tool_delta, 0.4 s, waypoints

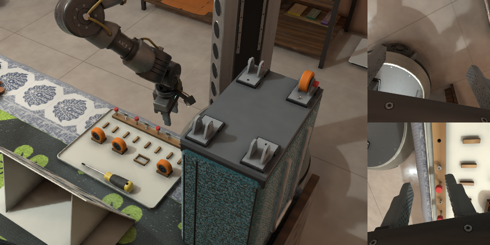R -44 957 1055, 6 98 18, -40 19 -90, 44. L 791 886 1334, -1 100 0, 31 0 -95, 110. Base. Camera 1560, 0 68 73, 100 0 0

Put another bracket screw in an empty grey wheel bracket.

R491509551478500481500 L500500500 B500500500
